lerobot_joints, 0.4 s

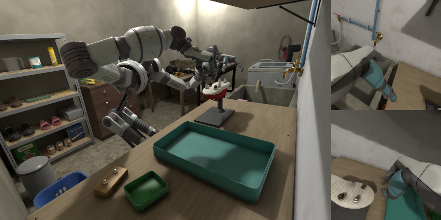R joints 32 109 27 129 79 -72 83, 629 -370 285, 22 14 -96, 87 -48 13, 13, tips 22 33 153, 24 78 154, 8 54 92. L joints 81 33 -7 113 55 -89 61, 796 208 222, 19 -71 -68, -97 -23 -3, 119, tips 21 13 152, 30 -130 154, 6 -130 154. Torso joints 289. Camera 649 -1240 467, -27 89 -37, 96 25 -8
{"right_j1.pos": 31.7, "right_j2.pos": 109.4, "right_j3.pos": 27.3, "right_j4.pos": 129.1, "right_j5.pos": 78.6, "right_j6.pos": -71.8, "right_j7.pos": 83.3, "right_grip.pos": 11, "right_thumb_x.pos": 21.9, "right_thumb_y.pos": 32.7, "right_thumb_z.pos": 152.8, "right_index_x.pos": 23.8, "right_index_y.pos": 78.3, "right_index_z.pos": 154.0, "right_middle_x.pos": 8.1, "right_middle_y.pos": 54.3, "right_middle_z.pos": 92.1, "left_j1.pos": 80.5, "left_j2.pos": 33.0, "left_j3.pos": -6.6, "left_j4.pos": 113.1, "left_j5.pos": 54.9, "left_j6.pos": -88.5, "left_j7.pos": 61.3, "left_grip.pos": 100, "left_thumb_x.pos": 21.3, "left_thumb_y.pos": 13.5, "left_thumb_z.pos": 151.9, "left_index_x.pos": 29.9, "left_index_y.pos": -129.6, "left_index_z.pos": 153.6, "left_middle_x.pos": 5.8, "left_middle_y.pos": -130.1, "left_middle_z.pos": 154.5, "t1.pos": 288.8}

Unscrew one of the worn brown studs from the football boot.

{"right_j1.pos": 19.3, "right_j2.pos": 125.0, "right_j3.pos": 35.9, "right_j4.pos": 122.1, "right_j5.pos": 88.6, "right_j6.pos": -74.2, "right_j7.pos": 82.1, "right_grip.pos": 0, "right_thumb_x.pos": 21.8, "right_thumb_y.pos": 41.3, "right_thumb_z.pos": 151.0, "right_index_x.pos": 24.0, "right_index_y.pos": 73.3, "right_index_z.pos": 152.1, "right_middle_x.pos": 8.5, "right_middle_y.pos": 54.3, "right_middle_z.pos": 91.3, "left_j1.pos": 80.6, "left_j2.pos": 33.0, "left_j3.pos": -6.6, "left_j4.pos": 113.3, "left_j5.pos": 54.9, "left_j6.pos": -88.6, "left_j7.pos": 61.4, "left_grip.pos": 100, "left_thumb_x.pos": 21.3, "left_thumb_y.pos": 13.5, "left_thumb_z.pos": 151.9, "left_index_x.pos": 29.9, "left_index_y.pos": -129.6, "left_index_z.pos": 153.6, "left_middle_x.pos": 5.8, "left_middle_y.pos": -130.1, "left_middle_z.pos": 154.5, "t1.pos": 288.8}
